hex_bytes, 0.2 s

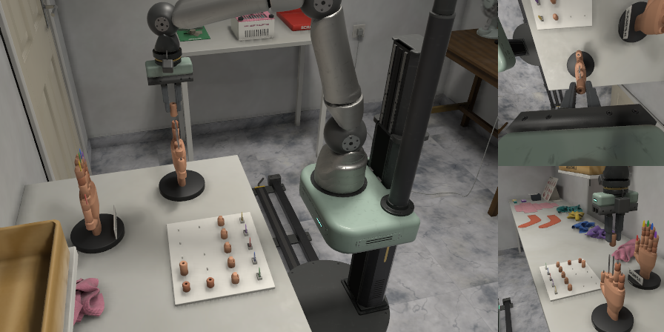R -199 557 1063, 0 100 -1, -97 -1 -24, 18. Camera 841, 0 58 82, 100 0 0

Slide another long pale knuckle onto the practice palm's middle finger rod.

76C7E47EB800800800FFF
